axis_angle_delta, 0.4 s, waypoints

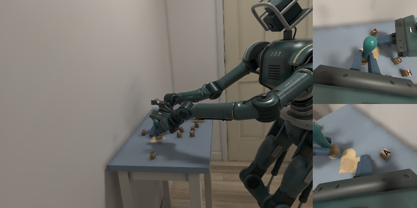R 702 -32 16, 60 45 -66, 65 -76 8, 0. L 676 51 55, 53 -60 -60, -75 -66 -1, 17. Base. Camera 770 1172 503, -8 -96 -27, -99 12 -10

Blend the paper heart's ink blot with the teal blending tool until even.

right position: -0.1 -0.1 -0.8; rotation: -0.50 0.86 -0.03 1.0
left position: 0.2 2.3 -0.3; rotation: -0.75 -0.67 -0.01 9.6; gripper: 0.1
base: 0.0 0.0 0.0
